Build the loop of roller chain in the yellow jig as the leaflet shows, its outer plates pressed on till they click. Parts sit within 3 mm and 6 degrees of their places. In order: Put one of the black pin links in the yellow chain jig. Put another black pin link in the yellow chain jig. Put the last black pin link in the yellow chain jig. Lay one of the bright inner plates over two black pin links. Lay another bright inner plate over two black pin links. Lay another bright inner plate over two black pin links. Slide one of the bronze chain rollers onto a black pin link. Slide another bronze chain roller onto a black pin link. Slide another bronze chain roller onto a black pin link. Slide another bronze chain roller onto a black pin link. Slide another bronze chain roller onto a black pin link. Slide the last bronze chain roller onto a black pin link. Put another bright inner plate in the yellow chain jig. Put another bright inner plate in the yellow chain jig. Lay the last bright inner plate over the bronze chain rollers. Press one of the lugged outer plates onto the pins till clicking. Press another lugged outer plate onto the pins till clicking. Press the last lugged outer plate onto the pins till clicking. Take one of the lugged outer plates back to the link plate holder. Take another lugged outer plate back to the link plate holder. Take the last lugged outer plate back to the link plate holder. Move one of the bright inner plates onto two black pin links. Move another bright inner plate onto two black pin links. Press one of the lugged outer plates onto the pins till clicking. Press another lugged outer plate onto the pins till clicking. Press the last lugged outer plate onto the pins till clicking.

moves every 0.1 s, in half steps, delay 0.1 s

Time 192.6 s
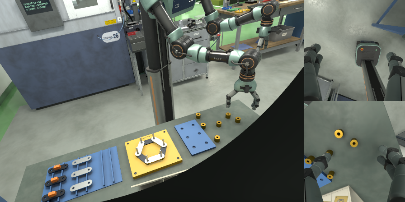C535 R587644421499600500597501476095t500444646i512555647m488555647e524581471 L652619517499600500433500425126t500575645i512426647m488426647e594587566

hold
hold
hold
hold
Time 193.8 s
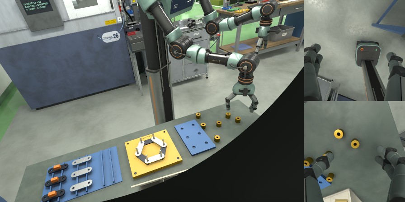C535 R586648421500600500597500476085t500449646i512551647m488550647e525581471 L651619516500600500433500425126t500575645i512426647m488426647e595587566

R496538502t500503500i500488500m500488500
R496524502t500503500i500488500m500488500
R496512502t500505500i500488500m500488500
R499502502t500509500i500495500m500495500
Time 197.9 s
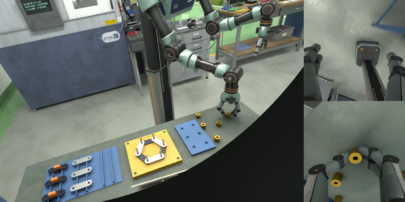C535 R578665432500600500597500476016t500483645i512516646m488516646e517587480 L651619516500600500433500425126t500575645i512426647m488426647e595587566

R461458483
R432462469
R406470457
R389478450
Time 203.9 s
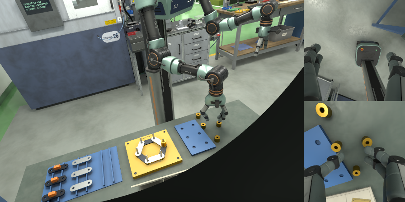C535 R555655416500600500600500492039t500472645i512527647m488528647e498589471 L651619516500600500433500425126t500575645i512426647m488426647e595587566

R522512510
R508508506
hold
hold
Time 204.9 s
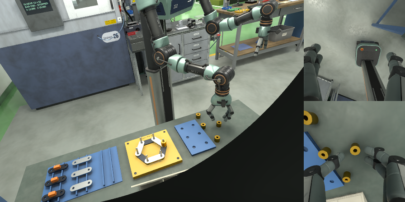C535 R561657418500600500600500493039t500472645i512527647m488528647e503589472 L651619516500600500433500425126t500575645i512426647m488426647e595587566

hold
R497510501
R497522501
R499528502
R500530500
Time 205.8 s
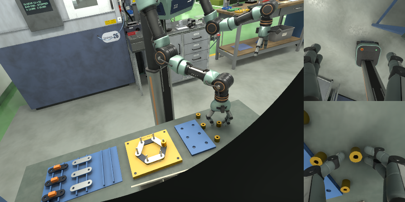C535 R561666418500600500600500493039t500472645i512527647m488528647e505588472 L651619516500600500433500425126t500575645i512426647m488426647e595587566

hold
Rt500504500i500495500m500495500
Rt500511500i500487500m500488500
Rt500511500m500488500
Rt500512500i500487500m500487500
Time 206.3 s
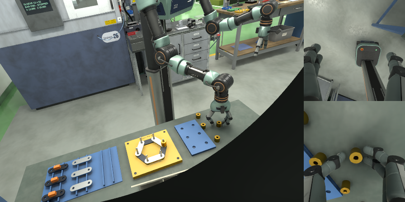C535 R561666418500600500600500493035t500474645i512526647m488526647e505588472 L651619516500600500433500425126t500575645i512426647m488426647e595587566

Rt500501499i500498499m500499499
Rt500505498i500496498m500497498
Rt500509496i500493497m500494497
Rt500510496i500492497m500493497
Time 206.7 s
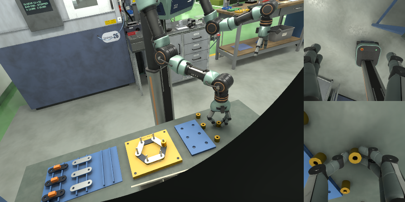C535 R561666418500600500600500493019t500481645i512516647m488517647e505588472 L651619516500600500433500425126t500575645i512426647m488426647e595587566

R500496500t500510496i500492497m500492497
R500484500i500492497
R494470501
R471460497m500492498
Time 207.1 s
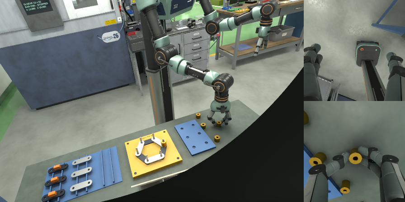C535 R561665418500600500600500493016t500483645i512516646m488516646e505588472 L651619516500600500433500425126t500575645i512426647m488426647e595587566

R442458490
R408462482
R387472478500502500500
R377476476
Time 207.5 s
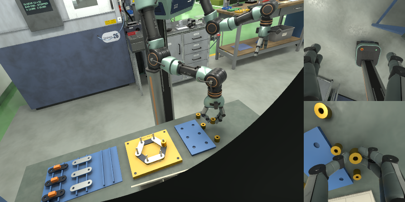C535 R550657416500600500600500493016t500483645i512516646m488516646e492590471 L651619516500600500433500425126t500575645i512426647m488426647e595587566

R377478476
R381478476500502500500
R381478476
R378478477502502501500
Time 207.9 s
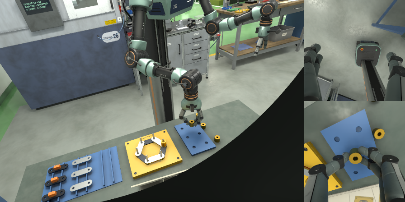C535 R522652410500600499600500492016t500483645i512516646m488516647e465584465 L650619516500600500433500425126t500575645i512426647m488426647e595587566

R380478478
R385478479500502500500
R391480480
R407484484500502500500
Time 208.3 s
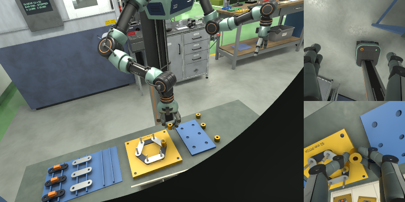C535 R496648405500600500600500490016t500483645i512515646m488516647e439563455 L650619516500600500433500425126t500575645i512426647m488426647e595587566

R422488487
R448494492
R471500497
R484502499
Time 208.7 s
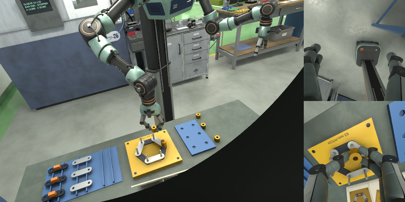C535 R479646401500600500599500490016t500483645i512515646m488516647e431543447 L650619516500600500433500425126t500575645i512426647m488426647e595587566

hold
hold
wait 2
R499496504
R501496506
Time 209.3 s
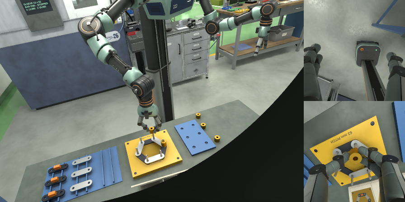C535 R477647401500600500599500490016t500483645i512515646m488516647e430543446 L650619516500600500433500425126t500575645i512426647m488426647e595587566

R501496506
hold
hold
R499504504
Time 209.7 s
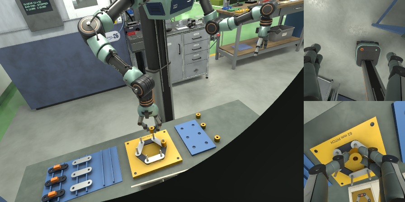C535 R478647401500600500599500490016t500483645i512515646m488516647e430542446 L650619516500600500433500425126t500575645i512426647m488426647e595587566

R501512506
R501514506
R501514503
R499518502
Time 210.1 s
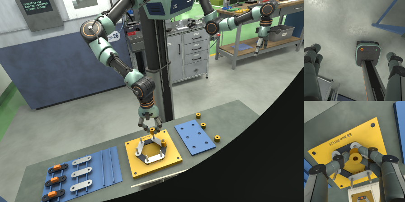C535 R478650402500600500599500490016t500483645i512515646m488516647e431547449 L650619516500600500433500425126t500575645i512426647m488426647e595587566

R501522503
R499528504
R499532504
R501526503
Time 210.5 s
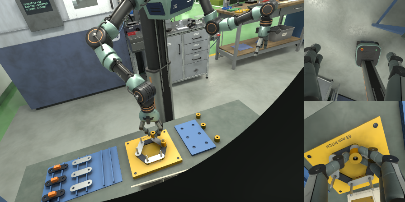C535 R478656402500600500599500490016t500483645i512515646m488516647e433555453 L650619516500600500433500425126t500575645i512426647m488426647e595587566

R499518504
R499508504
hold
hold
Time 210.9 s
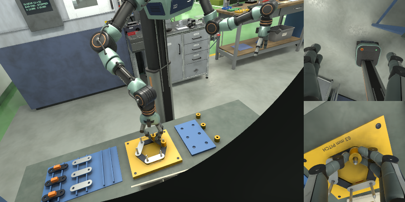C535 R478659402500600500599500490016t500483645i512515646m488516646e435560456 L650619516500600500433500425126t500575645i512426647m488426647e595587566

Rt500505499i500496499m500496499
R499492502t500499500i500499500m500499500
R499476502t500498500i500502500m500502500
R504460505t500498500i500503500m500503500
R526450519t500497500i500504500m500504500
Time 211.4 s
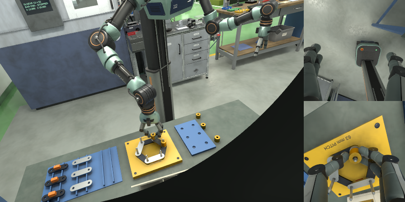C535 R478657402500600500599500490020t500481645i512517647m488518647e434558455 L650619516500600500433500425126t500575645i512426647m488426647e595587566

R552454534t500492500i500509500m500508500
R579474550t500492500i500509500m500508500
R597496560500498500500
R607508564t500497500m500504500
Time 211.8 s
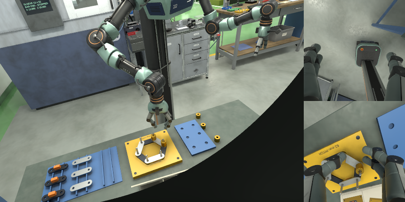C535 R488650408500600500599500490032t500475645i512524647m488524647e433556454 L650619516500600500433500425126t500575645i512426647m488426647e595587566

R610510566500498500500
R606510565500498500500
R606510565500496500500
R604510564
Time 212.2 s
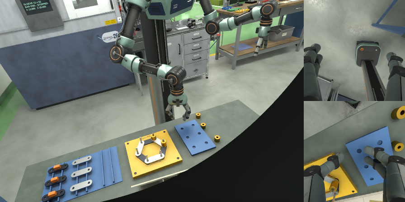C535 R515652424500600500600500492039t500472645i512527647m488528647e450579470 L651619516500600500433500425126t500575645i512426647m488426647e595587566

R597510560
R583510552
R564510540500498500500
R542514528
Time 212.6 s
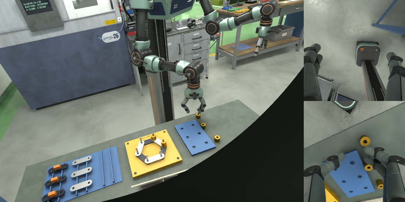C535 R533654434500600500600500493039t500472645i512527647m488528647e473591486 L651619516500600500433500425126t500575645i512426647m488426647e595587566

R524514518
R509508508
hold
hold
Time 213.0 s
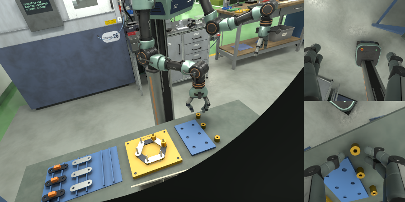C535 R540657438499600500600501493039t500472645i512527647m488528647e480593491 L651619516500600500433500425126t500575645i512426647m488426647e595587566

hold
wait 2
R497500501
R497500498
hold
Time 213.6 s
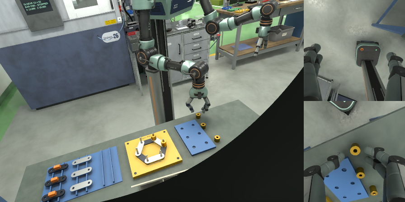C535 R540657438500600500600500493039t500472645i512527647m488528647e480593491 L651619516500600500433500425126t500575645i512426647m488426647e595587566

hold
hold
R499510502
R499520502
R499528502
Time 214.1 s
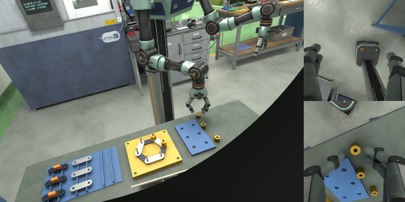C535 R539659438500600500600500493039t500472645i512527647m488528647e480593490 L651619516500600500433500425126t500575645i512426647m488426647e595587566

R499530502
R499526502
R499518502
R499508502
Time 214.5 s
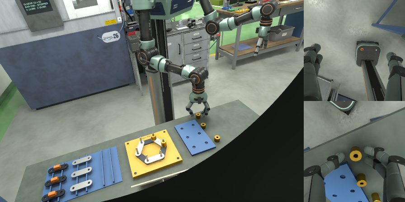C535 R540665438500600500600500493039t500472645i512527647m488528647e481593490 L651619516500600500433500425126t500575645i512426647m488426647e595587566

hold
hold
Rt500508500i500491500m500491500
Rt500511500i500488500m500487500
Rt500512500i500488500m500487500
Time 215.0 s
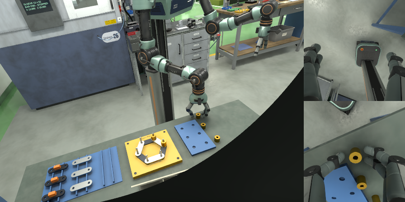C535 R540666438500600500600500493037t500473645i512526647m488526647e482593490 L651619516500600500433500425126t500575645i512426647m488426647e595587566

Rt500511500i500489500m500489500
Rt500502499i500498499m500498499
Rt500505497i500496497m500496497
Rt500509495i500493496m500493496
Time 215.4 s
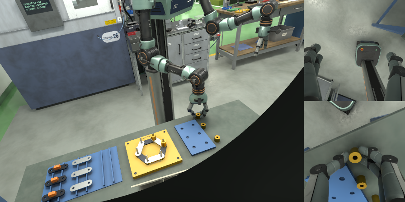C535 R540666438500600500600500493018t500482646i512516648m488516648e482593490 L651619516500600500433500425126t500575645i512426647m488426647e595587566

hold
R499492502t500510497i500492498m500492498
R499478502
R489466491
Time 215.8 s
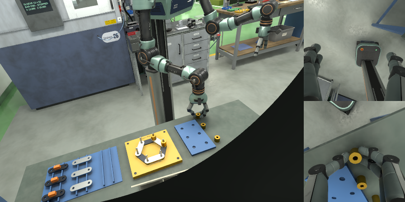C535 R540666438500600500600500493017t500483645i512516646m488516646e481593491 L651619516500600500433500425126t500575645i512426647m488426647e595587566

R473458472498502499500m500492497
R450460448501508498500
R433468424501516498500
R421474409500520500500
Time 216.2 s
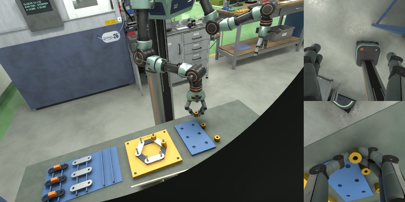C535 R534658432500600500600500491016t500483645i512516646m488516647e474591484 L651619516500600500433500425126t500575645i512426647m488426647e595587566

R419478408500520500500
R421476409500520500500
R420476414500520500500
R418474410500520500500
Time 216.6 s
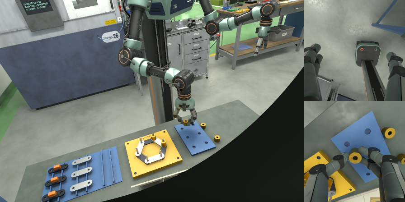C535 R517653412500600500597500476016t500483645i512516646m488516647e459582465 L650619516500600500433500425126t500575645i512426647m488426647e595587566

R418476410500520500500
R423478413498520499500
R425478417497520501500
R432480426499518502500
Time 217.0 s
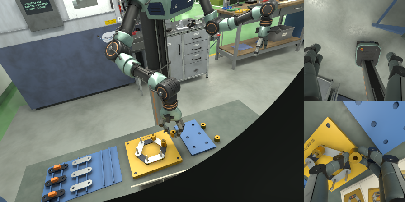C535 R499648392501600500592499461016t500483645i512516646m488516647e450569451 L650619516500600500433500425126t500575645i512426647m488426647e595587566

R444486439500514500500
R459492456
R475498476499502502500
R484502487
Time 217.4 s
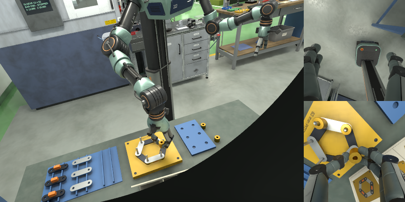C535 R487646377501600500588500452016t500483645i512516646m488516647e450563444 L650619516500600500433500425126t500575645i512426647m488426647e595587566

hold
hold
hold
hold
hold
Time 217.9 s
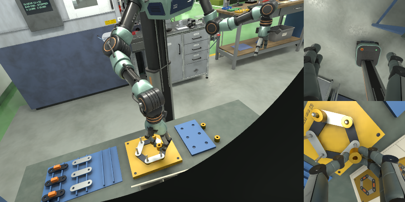C535 R485647375500600500588500452016t500483645i512516646m488516647e451563443 L650619516500600500433500425126t500575645i512426647m488426647e595587566

R501496503
R502494504
hold
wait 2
R499504504
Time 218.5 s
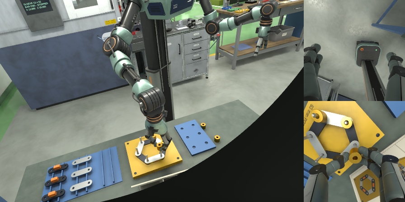C535 R485646375500600500588500452016t500483645i512516646m488516647e451563443 L650619516500600500433500425126t500575645i512426647m488426647e595587566

R499512504
R501516503
R501516503
R501516503
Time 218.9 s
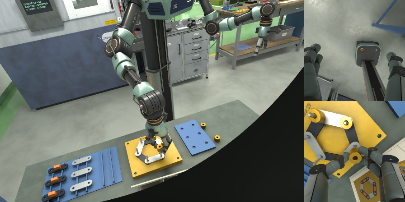C535 R485650375500600500588500452016t500483645i512516646m488516647e453565444 L650619516500600500433500425126t500575645i512426647m488426647e595587566

R499522504
R501528503498500499500
R501530503
R499526504
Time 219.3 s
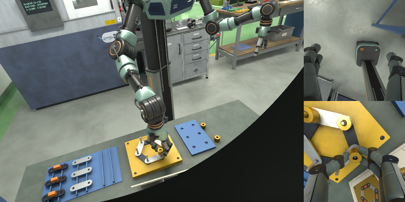C535 R485656375500600500588500452016t500483645i512516646m488516647e457568444 L650619516500600500433500425126t500575645i512426647m488426647e595587566

R501516503
R501506503
hold
hold
